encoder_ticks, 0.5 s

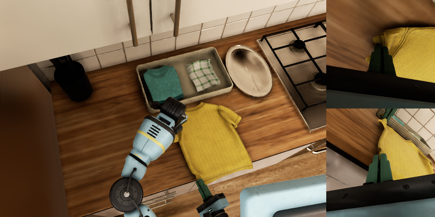R joints 52 -13 -77 111 -46 -80 3, 394 190 931, 91 37 -17, 37 -59 72, 2. L joints 134 41 -101 77 -80 91 -110, 603 293 957, -1 0 -100, 56 -83 -1, 3. Torso joints 367. Base. Camera 248 345 1944, 42 -2 -91, -3 -100 1
2638,1900,1173,3314,1524,1141,2081,2,3567,2511,903,2924,1143,3084,793,3,367,0,0,2048

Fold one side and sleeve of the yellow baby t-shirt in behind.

2662,1893,1163,3316,1515,1096,2294,0,3575,2486,913,2902,1151,3103,724,2,366,0,0,2048
